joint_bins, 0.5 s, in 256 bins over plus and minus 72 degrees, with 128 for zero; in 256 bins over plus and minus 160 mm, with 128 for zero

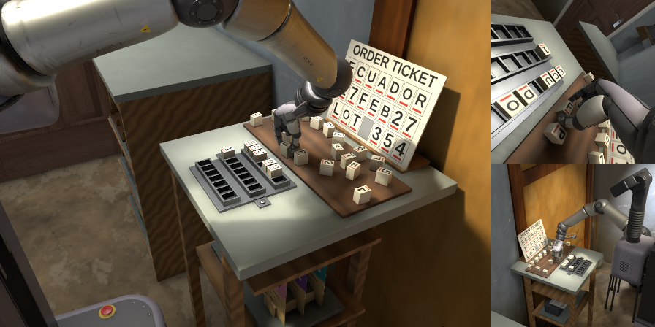R joints 112 17 25 72 8 -53 -109, 530 -68 835, 0 0 -100, -18 98 0, 18, tips 13 18 105, 13 61 106, 6 37 62, -8 34 55. Torso joints 730. Base. Camera 210 -701 1261, 28 78 -55, 93 -36 -2

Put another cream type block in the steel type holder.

129 128 128 128 128 128 128 0 128 136 127 128 119 127 128 128 127 128 128 127 128 128 128 128
